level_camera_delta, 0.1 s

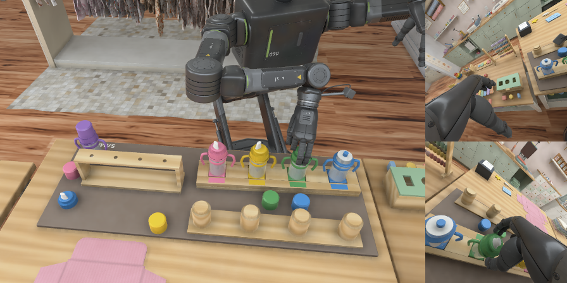R 260 712 660, 0 100 0, -26 0 -97, 62, tips 15 9 124, 24 85 126, 7 85 126, -10 42 63, -22 40 57. L 570 504 862, 0 100 0, -30 0 95, 96, tips 15 12 123, 21 -106 124, 4 -106 125, -13 -107 122, -28 -104 102. Base. Camera 855, 0 71 70, 100 1 0

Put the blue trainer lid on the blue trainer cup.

R492472499500501500499t500500500i500499500m500500500r500499501l500500501 L500500500500500500500 B500500500
